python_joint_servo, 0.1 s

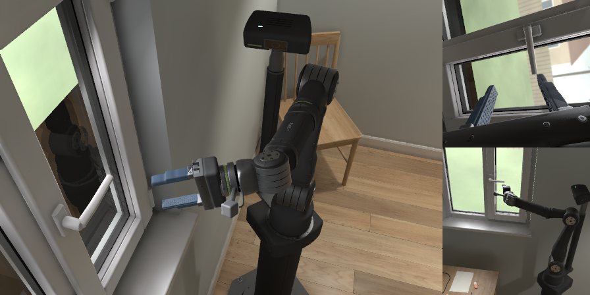R joints 52 0 78 -73 63 -19, 162 -495 1459, -38 -91 -16, -5 -15 99, 70. Camera 681 -641 2113, -62 34 -71, 48 88 0
arm.servo_j([0.912, 0.003, 1.356, -1.277, 1.106, -0.340])
arm.gripper.move(0.070)

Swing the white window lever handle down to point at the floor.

arm.servo_j([0.997, 0.044, 1.338, -1.411, 0.989, -0.249])
